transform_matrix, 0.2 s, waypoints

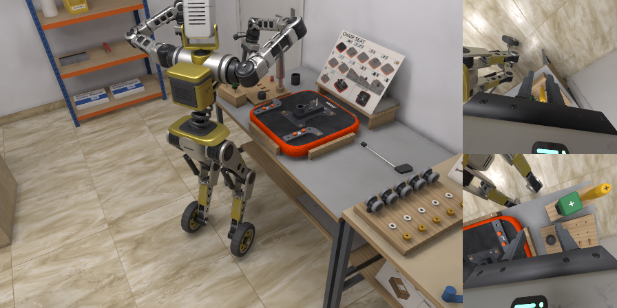R 365 -18 264, -24 17 -96, 56 83 1, 59. L 318 331 332, 0 0 -100, 98 18 0, 26. Base. Camera -1185 -997 1127, 63 46 -62, 54 -84 -7
right matrix: -0.795 0.558 -0.236 0.365 0.533 0.830 0.167 -0.018 0.289 0.007 -0.957 0.264; gripper: 0.059
left matrix: -0.176 0.984 0.001 0.318 0.984 0.176 0.001 0.331 0.001 0.001 -1.000 0.332; gripper: 0.026
base: 0.000 0.000 0.000

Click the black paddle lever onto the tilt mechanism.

right matrix: -0.744 0.635 -0.207 0.360 0.610 0.772 0.177 -0.070 0.272 0.006 -0.962 0.264
left matrix: -0.176 0.984 0.001 0.317 0.984 0.176 0.002 0.332 0.002 0.001 -1.000 0.332
